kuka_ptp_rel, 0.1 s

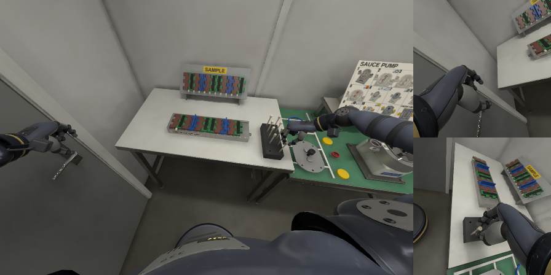R joints 39 88 -62 90 128 -49 -57, 428 -462 134, -12 13 -98, 77 64 -1, 5, tips 15 35 124, 24 55 125, 7 55 125, -10 40 64, -22 39 58. L joints 79 94 -82 130 50 -48 52, 479 375 286, 26 0 -97, -97 0 -26, 29, tips 15 -17 125, 15 -77 125, 6 -44 74, -10 -40 66, -22 -39 60. Torso joints 820. Base. Head -11 52. Camera 124 -15 665, 60 -12 -79, -19 -98 0

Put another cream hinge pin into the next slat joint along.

R: PTP_REL {A1 0.59, A2 0.86, A3 0.70, A4 0.81, A5 -0.23, A6 -0.97, A7 1.08}
R: GRIP(0.0)
R: SET_index({index_x -0.2, index_y -0.9, index_z -0.2})
